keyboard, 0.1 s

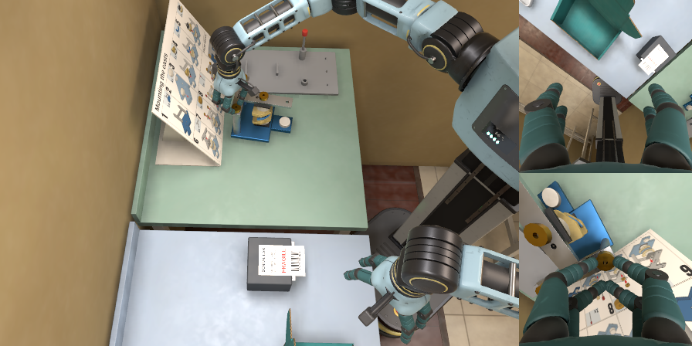R -59 996 750, 0 100 0, -60 0 -80, 19, tips 17 -18 130, 19 17 131, -19 5 127, -19 -5 127. L 227 754 164, 0 100 0, -63 0 78, 112, tips 19 66 131, 19 -66 131, -19 -66 131, -19 66 131. Camera 1139, 2 88 47, 100 -2 0

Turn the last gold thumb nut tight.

R> q1 z3 thumb 0 -2 0 index 0 2 0 middle 0 2 0 ring 0 -2 0
